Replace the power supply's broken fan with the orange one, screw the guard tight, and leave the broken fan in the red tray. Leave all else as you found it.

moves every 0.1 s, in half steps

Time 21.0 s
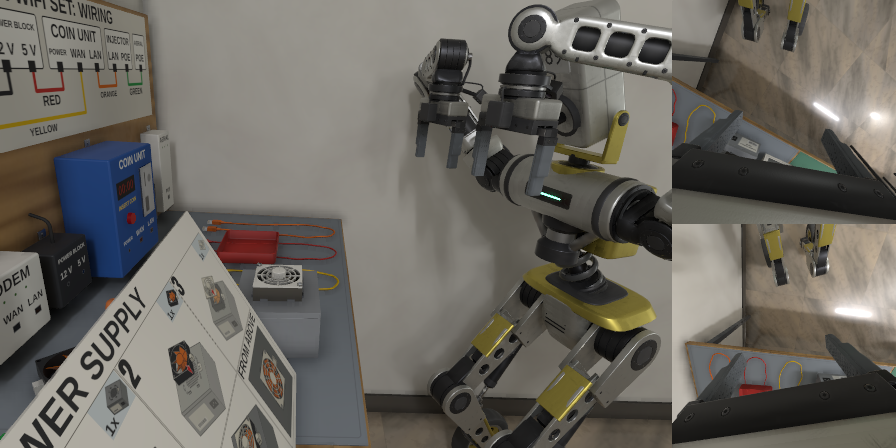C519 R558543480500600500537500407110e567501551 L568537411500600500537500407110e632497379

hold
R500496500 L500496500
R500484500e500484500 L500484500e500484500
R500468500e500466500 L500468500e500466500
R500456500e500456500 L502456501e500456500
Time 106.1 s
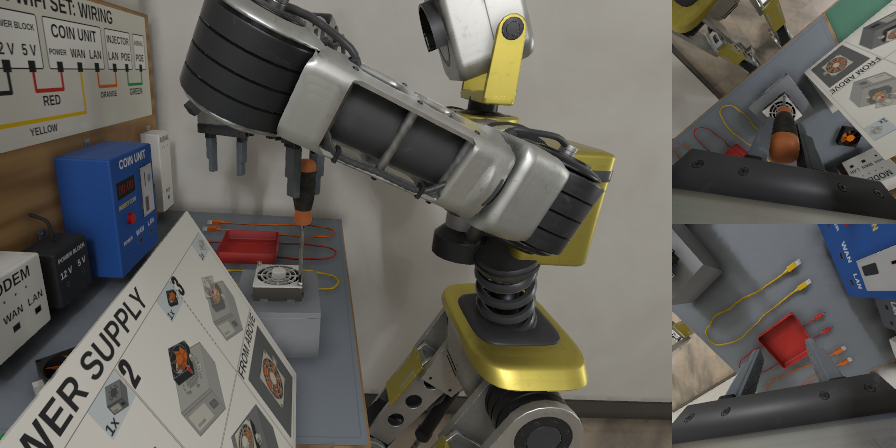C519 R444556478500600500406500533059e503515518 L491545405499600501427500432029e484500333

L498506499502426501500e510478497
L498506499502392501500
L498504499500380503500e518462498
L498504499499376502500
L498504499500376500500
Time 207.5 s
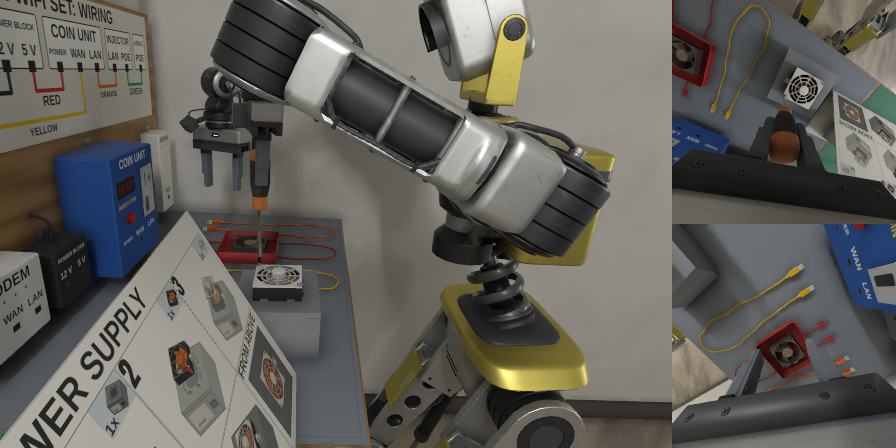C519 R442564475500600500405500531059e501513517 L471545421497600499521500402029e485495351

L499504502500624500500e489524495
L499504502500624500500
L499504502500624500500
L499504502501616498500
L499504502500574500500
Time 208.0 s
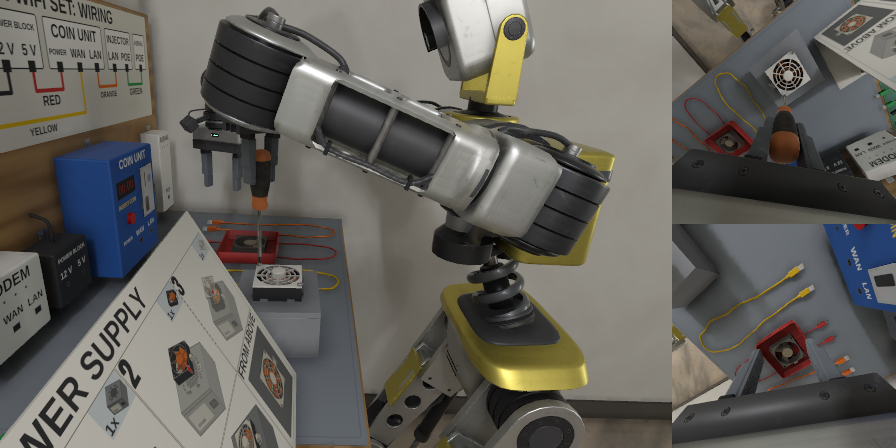C519 R442564475500600500405500531059e501513517 L471545421498600502425500434029e483502350

L499504502500530500500
hold
hold
L500496500
L500490500502492501500
L498490499502450501500e507480497
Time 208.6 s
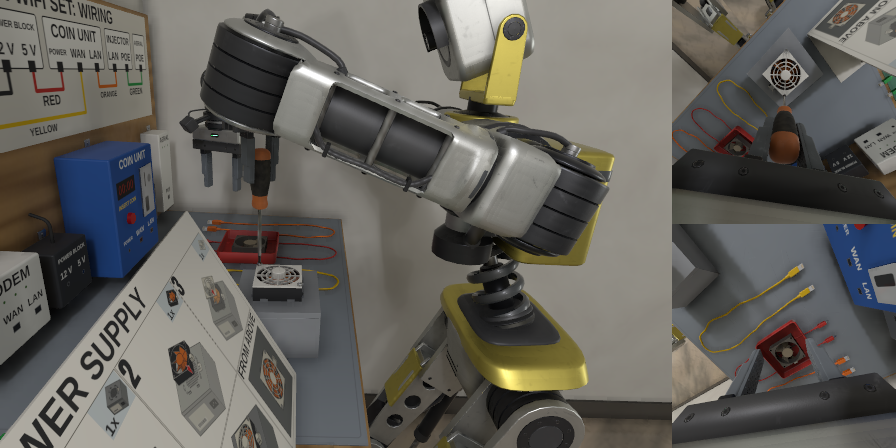C519 R442564475500600500405500531059e501513517 L471544422498600502423500437029e482502350

L498494499500406500500
L498498499500384500500
L498500499500378500500
L500500497502378501500
L500498497502378501500e513470502
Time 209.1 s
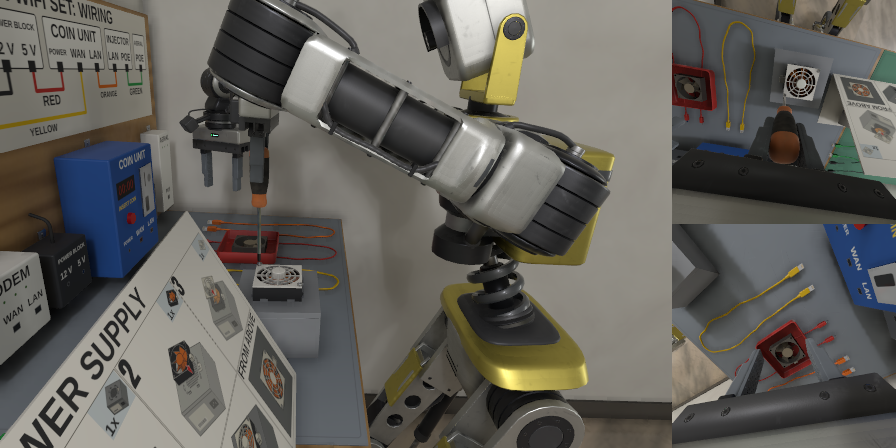C519 R442564475500600500405500531059e501513517 L471544421497600499511500401029e485496351

L501498498502378501500
L501498498500378500500
L501500498500378500500
L501500498500378500500e515472506
L503500500502378501500
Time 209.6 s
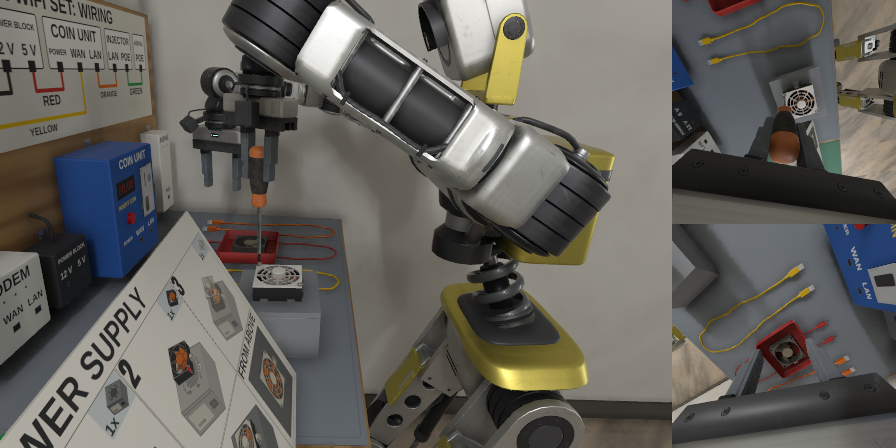C519 R442564475500600500405500531059e501513517 L471544421499600497594500466029e488489352

L502500501502378501500
L502500501500378500500
L502498501500378500500e523470509
L502498501499378502500
L500498500499378502500
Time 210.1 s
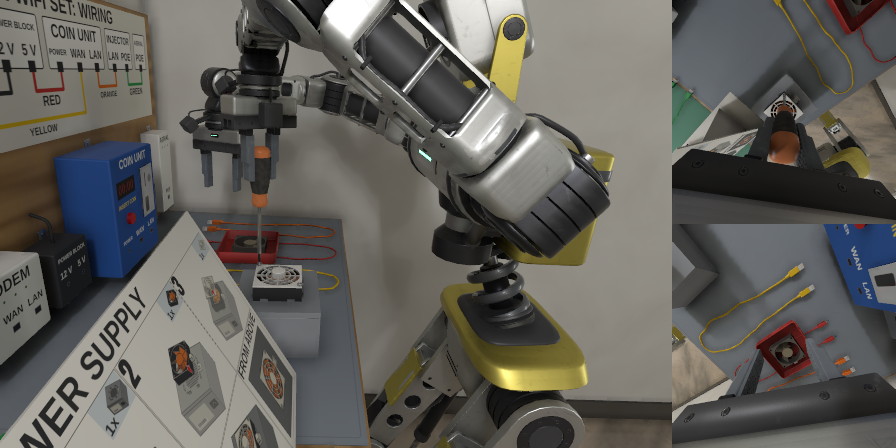C519 R442564475500600500405500531059e501513517 L472544421502600498571500570029e494482354

L500500500502378501500
L502500501502378501500e527466510
L502500501500378500500
L500498503500378500500
L499500502500378500500
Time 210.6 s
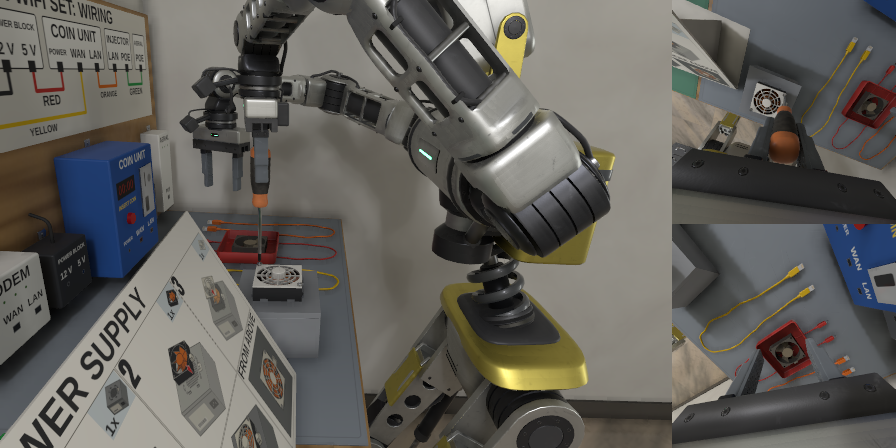C519 R442564475500600500405500531059e501513517 L472544421502600501468500595029e501474357

L500500500500386500500
L500508500500428500500
L500512500500482500500
L500510500500546500500e490510497
L501506498500594500500
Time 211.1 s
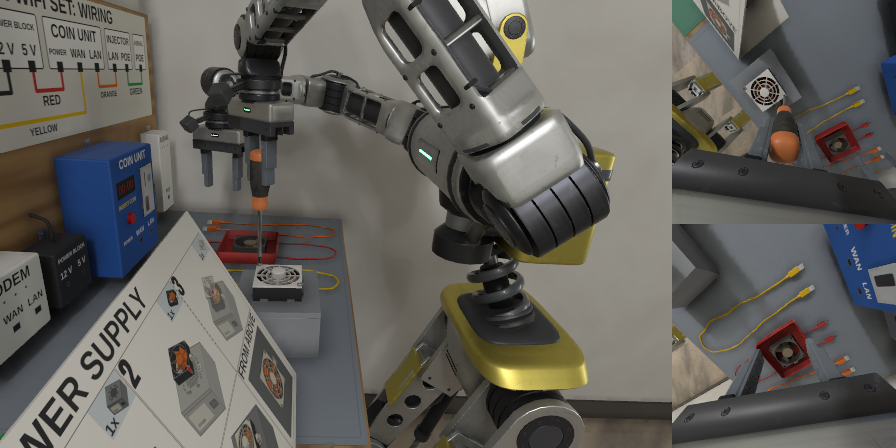C519 R442564475500600500405500531059e501513517 L472545421502600502433500574029e504471359

L501504498500618500500
L500504497498624499500
L497504498500624497500
L497504498500624497500
L498504496500624500500e475530487
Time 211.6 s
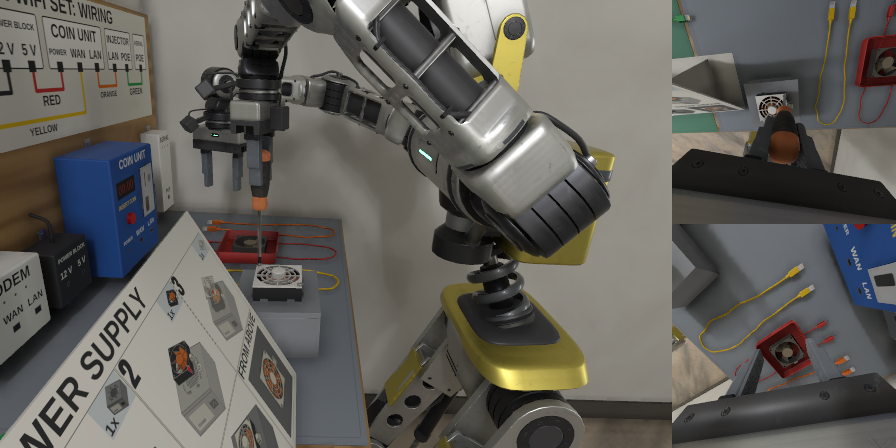C519 R442564475500600500405500531059e501513517 L472545421503600499535500594029e495479355

L500504497500624500500
L498504499500624500500
L496504499500624500500
L496504499501624498500e481528492
L496504499501626498500
